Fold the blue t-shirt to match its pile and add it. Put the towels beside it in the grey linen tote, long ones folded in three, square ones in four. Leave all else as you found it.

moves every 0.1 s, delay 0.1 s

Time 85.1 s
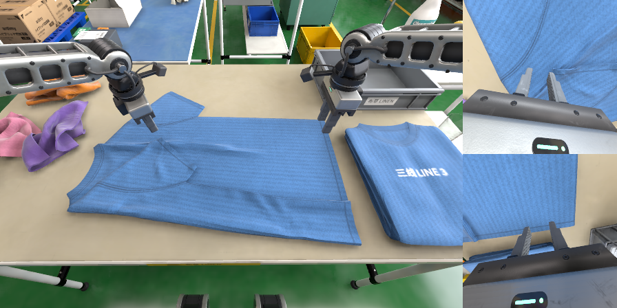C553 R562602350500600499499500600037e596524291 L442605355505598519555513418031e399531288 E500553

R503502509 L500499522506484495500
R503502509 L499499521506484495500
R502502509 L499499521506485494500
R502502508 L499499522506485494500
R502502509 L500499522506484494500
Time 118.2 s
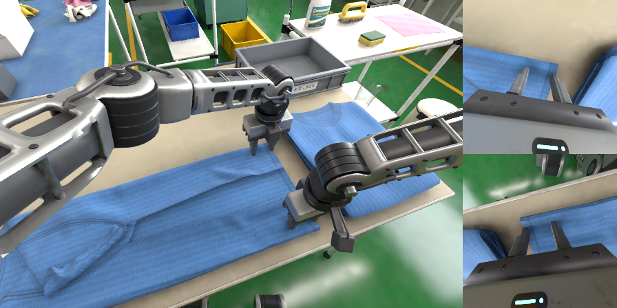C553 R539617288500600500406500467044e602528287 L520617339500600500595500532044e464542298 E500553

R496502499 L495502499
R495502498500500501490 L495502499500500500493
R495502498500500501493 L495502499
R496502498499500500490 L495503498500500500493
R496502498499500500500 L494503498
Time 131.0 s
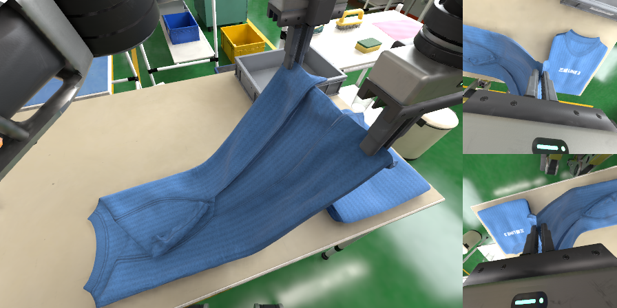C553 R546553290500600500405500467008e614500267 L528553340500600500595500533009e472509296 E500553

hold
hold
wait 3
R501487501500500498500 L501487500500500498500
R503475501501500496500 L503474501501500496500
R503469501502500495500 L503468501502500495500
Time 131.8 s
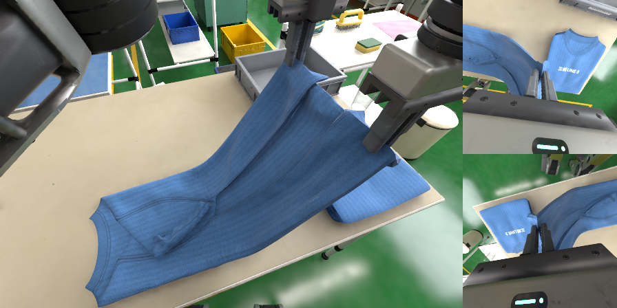C553 R547548290503600501406503467008e613498267 L528548341503600501594497533009e472507295 E500553

R504469501502500495500 L504469500502500496500
R504469502501500495500e492483498 L504469501501500496500
R503472501501500495500 L504471500501500495500
R502482500501500496500 L502482500
hold
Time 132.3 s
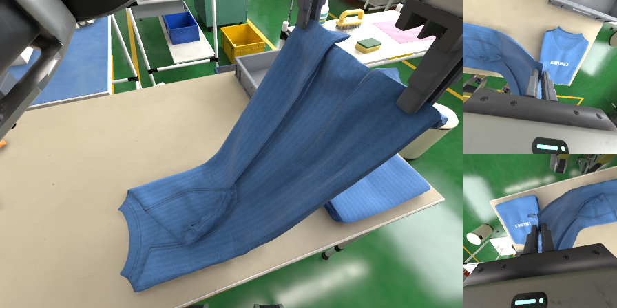C553 R548533291511599504406512467007e610491266 L530533341511599503594489533009e473500292 E500553

L501500500
hold
hold
hold
hold
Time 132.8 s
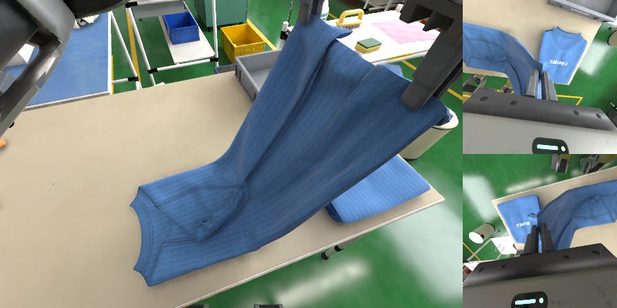C553 R548533291511599504406512467007e610490266 L530533341511599503594489532009e474500292 E500553

hold
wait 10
R498511500499500502500 L499512500500500502500
R497523500498500504500 L497523500499500504500
R497529500498500505500 L497529501498500505500
R496529500499500506500 L497528501498500505500
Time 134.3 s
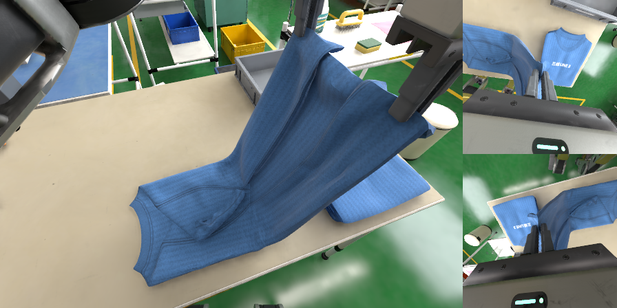C553 R547541291507600502406507467007e611495267 L529541341506600502594494533009e473504293 E500553

R496528499499500506500e507513499 L497528499498500505500
R495527499498500505500e503510501 L495527499499500504500
R489524497497500502500 L489524498
R481522494497500498500 L481522495501500499500
R477520493497500497500 L476520493501500497500
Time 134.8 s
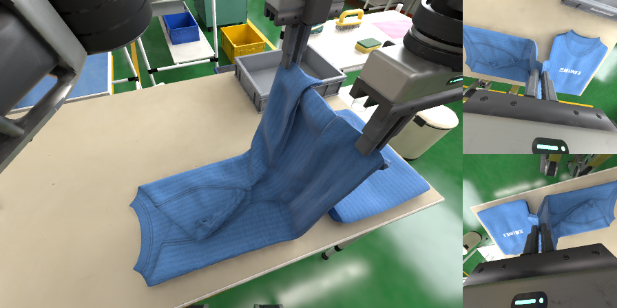C553 R542555289502600498406501467007e610499271 L524555340501600501595499533009e465510298 E500553

R476519492497500497500 L475519491501500496500
R474514491497500497500 L474514490501500495500
R470508490497499497500e465489526 L470508489501500494500
R466505489497499497500e461488525 L466505489501500494500
R467506488497500497500e460490522 L466506489502500494500
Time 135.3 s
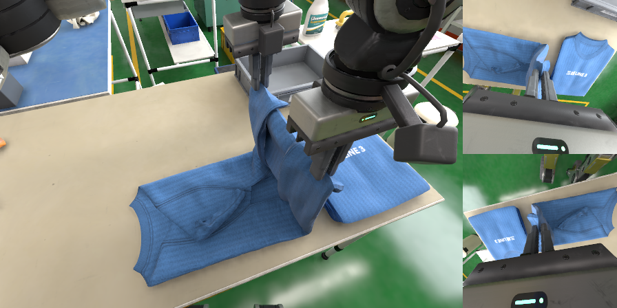C553 R527562284508599492406505466007e594494285 L509562335511599504594489533009e438514302 E500553

R470508489497500498500 L470508489502500494500
R473510491497500498500 L473510490502500494500
R474511492497500498500 L475511491502500494500
R474512491498500498500 L474511492501500494500
R474512491498500498500 L474512492501500494500
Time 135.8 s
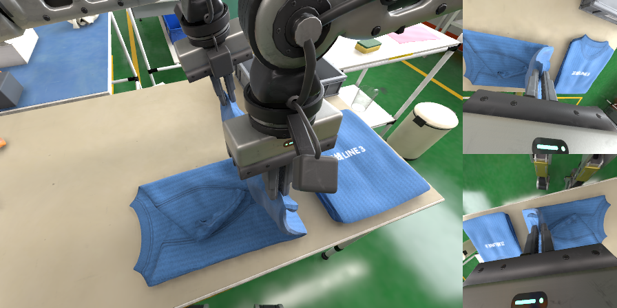C553 R512567279513598487406508466007e574494294 L494567329522597508592477532008e416519297 E500553

R474512491498500498500 L474512491502501494500
R475515491498500498500e466504508 L475515491502501494500
R476518492498499499500 L475517492501500495500
R476519492497499499500 L476519492501500496500
R476519492497500498500 L476520492501500496500
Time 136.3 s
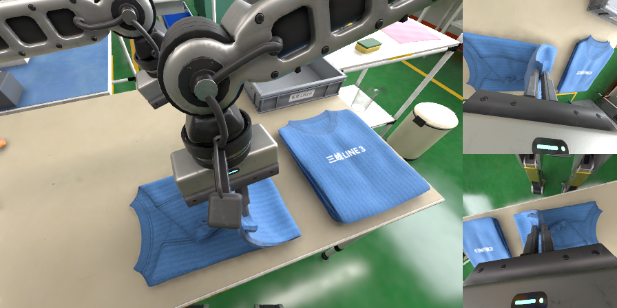C553 R499576274517597483407510465007e556498299 L481575325531594511589467531008e399526288 E500553

R476519492498500498500 L476520492501500496500
R476519492498500498500 L476519492501500496500
R479521492 L478521493502500496500
R481524493 L480524493502500496500
R482525494 L481526494501500496500
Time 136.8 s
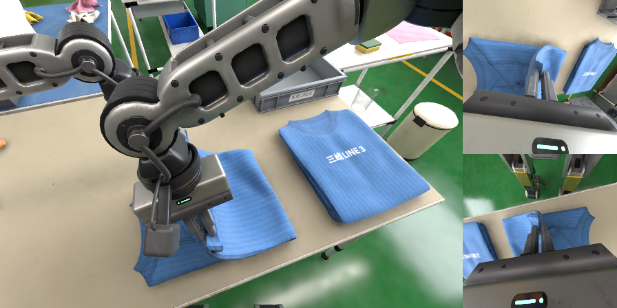C553 R487587270520596480407512464007e540507300 L469586321538591514586459530008e386532276 E500553

R481525494 L482525494501500495500
R481525494e475515496 L481525494502500495500
R481525493e476514495 L481525493502500496500
R483527494e480520496 L482527494501500497500
R483528495e486531498 L483529495501500497500
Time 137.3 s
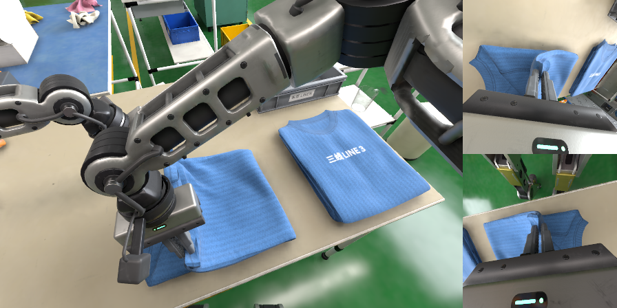C553 R477601267520596480407512464007e528516298 L459600317545588516583452528008e379537264 E500553

R483529495 L483530495501499497500
R483529494 L484529494501499496500
R485530494e494550494 L485530494502500495500
R488529496e501556494 L487530496502500495500
R494520498e501533495 L493519498501500497500
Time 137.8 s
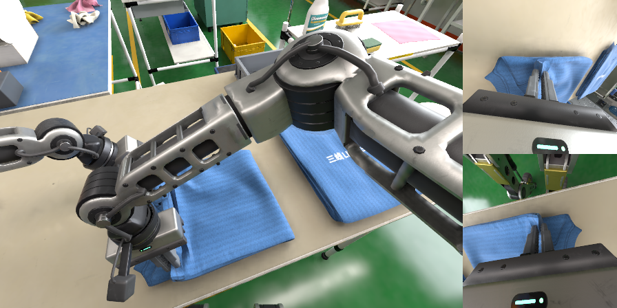C553 R469617264520596480407512465007e523538295 L451616315552584518579445527008e377541257 E500553

Re499509498
L499500500
hold
hold
hold
R499502500499500503506 L500501500499500502505
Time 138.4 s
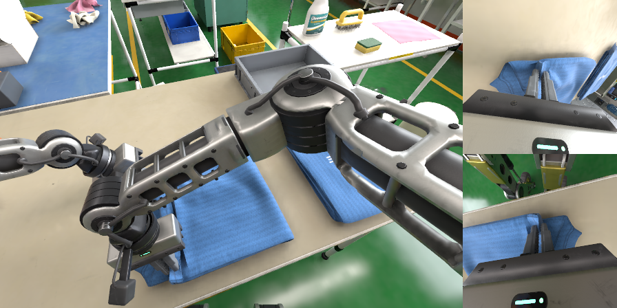C553 R469618264519596480407511465007e523540295 L450618314553583518578444527008e377541257 E500553

R498504500498501506519e512509503 L499503500498500505518
R498505500498502508500e517511504 L498504500498500506500
R498505499497503508500 L498504500498500507500
R494504498496503508500 L494503499497500508500
R489503497495502508500 L490503498497500509500
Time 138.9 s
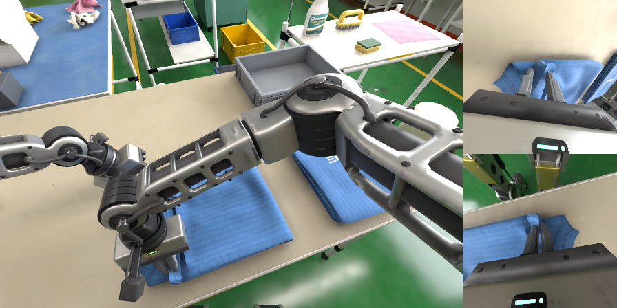C553 R468620264508597476405500467007e530545296 L449620314544588516583453529026e378541260 E500553

R487502496495502509500 L488503496497500509500
R487501496495503509500 L488502495497500510500
R485501495495503509500 L486501495497500510500
R483501494495503510500 L484501495496500510500
R482500493495504510500 L482501494496500510500
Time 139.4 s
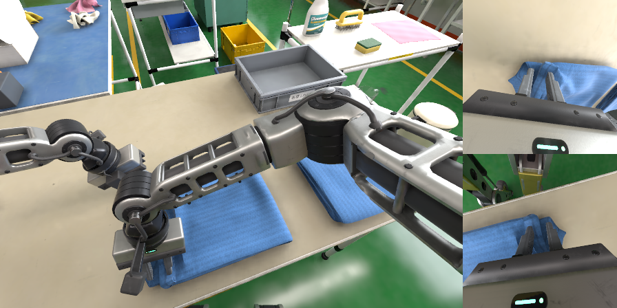C553 R460621261491594467406482472026e533550296 L442621312528595510590470531026e378540261 E500553

R484498494495503510500 L483498495497500509500
R489490496497502507500 L487489496497500508500
R495480498499501504500 L493480497497500507500
R498474499500501502500 L496474498498500507500e500489504
R499476500499501501500 L496476498498500506500e500488504
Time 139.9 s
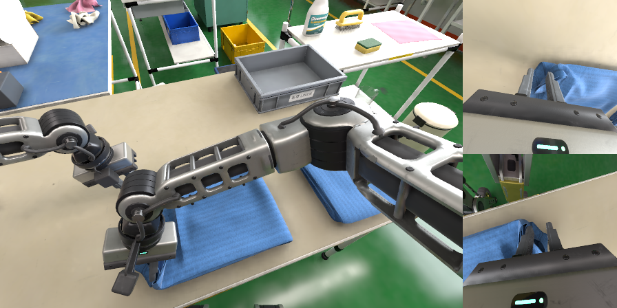C553 R454615259478590463408468478026e535550297 L436615310514599505593486533026e378537262 E500553

R499485500499500501500 L497485499498500504500
L499495500
hold
hold
hold
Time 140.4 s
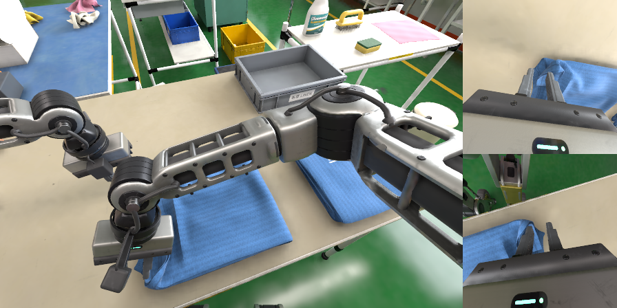C553 R454610259477590462408467478026e536548297 L435610310509600503594491533026e378535263 E500553

hold
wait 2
R516494506504500498505 L516494505500500502505
R531489513507499497509 L531489510499500503510
R539486518508499496500 L539486513499500504500
R539486517508499496505 L538487512499500504504
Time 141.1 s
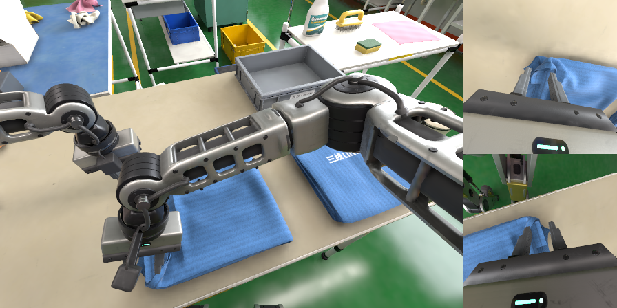C553 R463607263480592468407471476035e543542301 L443607312506600502594494533036e384536272 E500553

R538486516509498496500 L537486512499500504500
R539488516509498495500 L538487512498500504500
R542495515507499495500 L542494514
R545502515506499496500 L545502515e539502529
R546505515505499496500 L547505516
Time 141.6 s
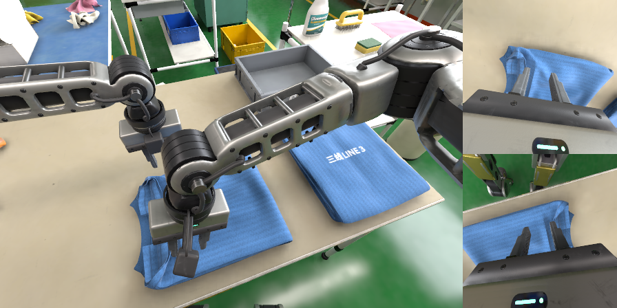C553 R484602271487597482406482470040e560532303 L464602319500600499594500533040e403536290 E500553

R546505515505500496503 L548505516501500500503
R547505515505500495500 L548505516
R547505515506499496500 L547505516
R547505515506499496500 L547505517500500500500
R547505515505500496500e538489485 L548505516
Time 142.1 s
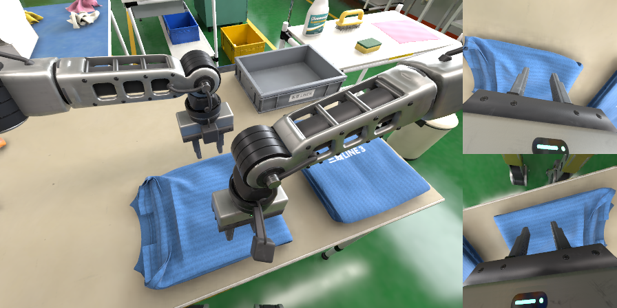C553 R509604279494599492406491467043e581528299 L490604328500600499594501533043e428539300 E500553

R547505515505500495500 L548505516
R543504514505500496500 L544504515
R527502509 L528502510
R510501503501500499500
hold
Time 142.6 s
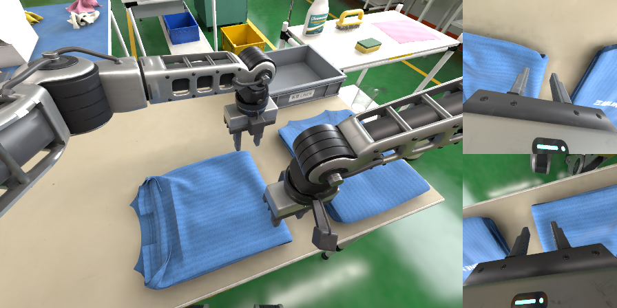C553 R528606286499600499406499467043e595524292 L510606335499600499594501533043e447540301 E500553

hold
R500501500500514500500 L500501501500515500500
R500502499500529500500 L500502501500529500500
R501502499500535499500 L500503500500535500500
R501502499500535499500 L500503500500536500500
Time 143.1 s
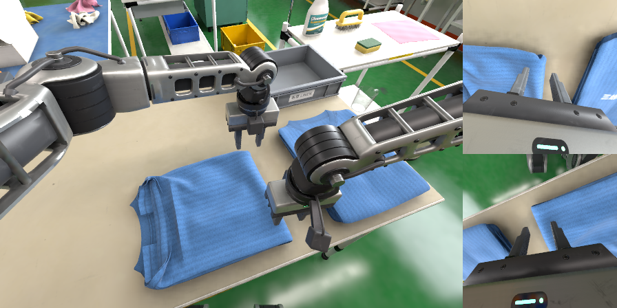C553 R528607286500600499400499493043e596527291 L510607335499600500600501507043e447540301 E500553

R500503499500536500500e501505499 L500502500500536499500
R501503499500536500500 L500502500500535499500
R501502499500535500500 L500502500500535500500
R501502499500535500497 L500502500500536500497
R501502499500535500500 L500502500500536500500
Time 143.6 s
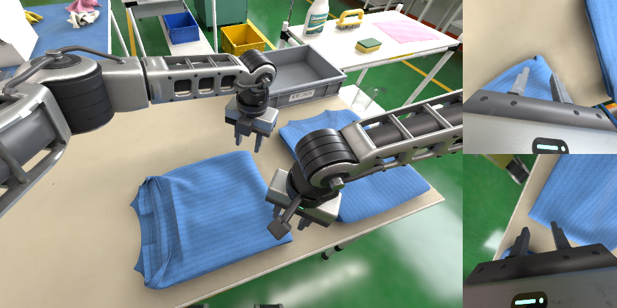C553 R529608285500600499417500555042e598531290 L510608335500600500583500444042e447540301 E500553

R500502499500536499500 L500503500500535500500
R500502499500536499500 L500503500500535500500
R501503499500535500500 L500502500499535500500
R501504500499535500500 L500503500498536500500
R500505499498535501500 L500504500498536501500
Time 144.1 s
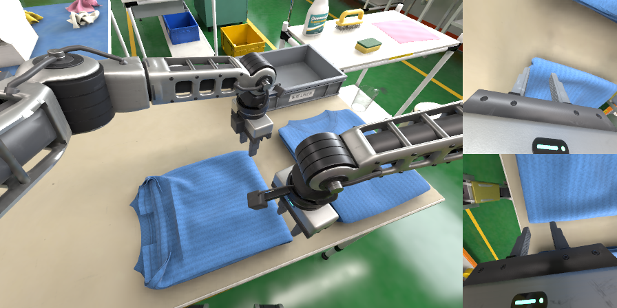C553 R529609285500600499467501595040e599536288 L510609335499600499532499405040e448540301 E500553

R500505499498536501500e505507495 L500506499497535501500
R500505499498536501500e505506495 L500505499497535501500
R500505499497535501500e506507494 L500505500497535501500
R500505500497535501500 L500505500497536501500
R501505500498535501500 L501505499497536501500
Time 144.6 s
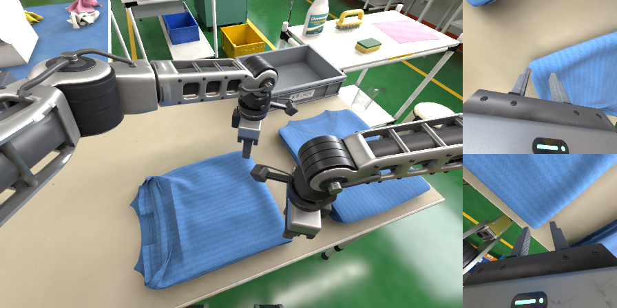C553 R529612284496600495532506595040e602540285 L510612335496600495468494405040e452541301 E500553

R501505499498535501500 L500505499498535501500
R500505499497535502500 L500505500498535502500
R500505499497536502500 L500505500497536502500
R500505500498536501500e505506493 L501505499497536501500
R500505500498533501500 L500505499497533501500
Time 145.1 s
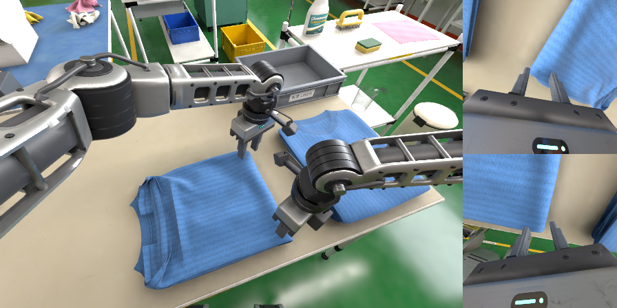C553 R529615284490599495583511555040e605545280 L510614335490599495417489445040e456541300 E500553

R500503500498520501500 L499503500498521501500
R500501500499507500500
hold
hold
R500506500 L501506500
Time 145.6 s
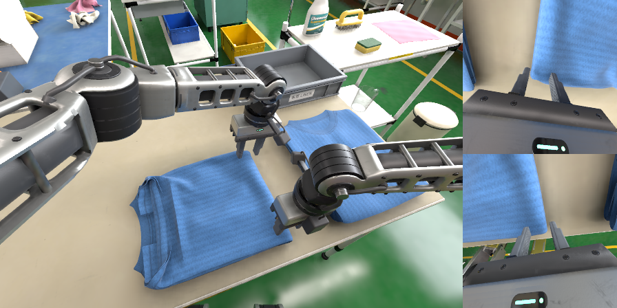C553 R529616284489599495594512533040e606546279 L510616335488599495406487467040e458542300 E500553

R500512499 L501512500
R500515499 L500515500
R500514500 L499514500
R500514500 L500515500
R500513500 L500514500
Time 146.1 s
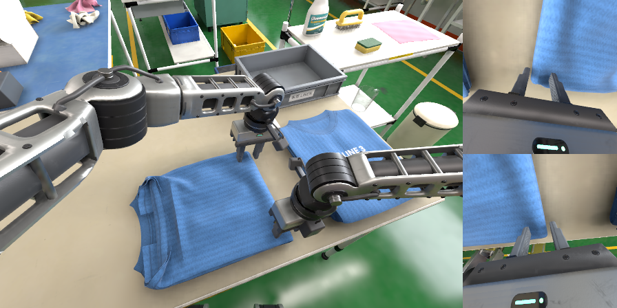C553 R529622284489599495594512533040e605549279 L510622335488599495406487467040e460545298 E500553

R500509500 L500508500
hold
hold
hold
R499501499 L499501500
R498501499500501500494 L497501499500500499494
